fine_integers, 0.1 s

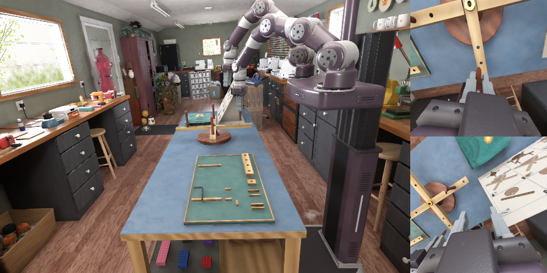R 430 -443 289, 12 -5 -99, -34 -94 0, 51. L 372 -211 180, 2 -1 -100, -37 -93 0, 15. Base. Camera 466 1061 484, 8 -94 -34, -100 -6 -7
42990,-44307,28872,30618,-5340,1993,5050,37153,-21061,18012,30818,-5839,283,1474,0,0,0

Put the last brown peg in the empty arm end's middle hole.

42982,-44199,28914,30625,-5335,1980,5050,37132,-21729,17868,30707,-5996,287,0,3,8,1
